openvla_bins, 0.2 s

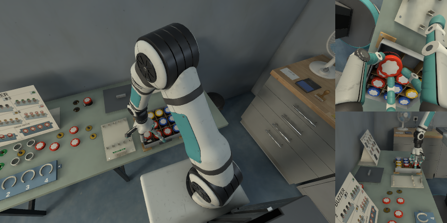R -121 127 875, 5 59 80, 14 -80 58, 50, tips 0 -34 147, 104 -34 137, 19 26 147, -20 27 147, -109 -36 133. Base. Camera 1687, 0 -58 -82

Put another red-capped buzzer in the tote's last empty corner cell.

129 128 128 127 128 129 57 128 128 128 128 128 128 128 128 128 128 128 128 128 128 128 128 128 128
